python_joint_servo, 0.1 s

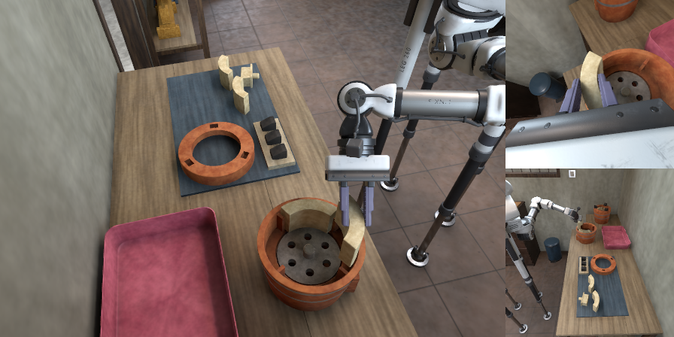R joints -59 107 89 120 122 95 -104, 776 98 234, 54 52 -66, 68 -73 -1, 30. Torso joints 595. Base. Camera 1158 250 834, -43 -49 -76, -71 70 -5
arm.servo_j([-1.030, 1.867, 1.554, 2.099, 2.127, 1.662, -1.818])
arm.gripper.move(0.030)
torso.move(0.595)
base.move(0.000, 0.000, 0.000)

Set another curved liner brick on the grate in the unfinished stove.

arm.servo_j([-1.025, 1.840, 1.599, 2.111, 2.170, 1.651, -1.847])
arm.gripper.move(0.000)
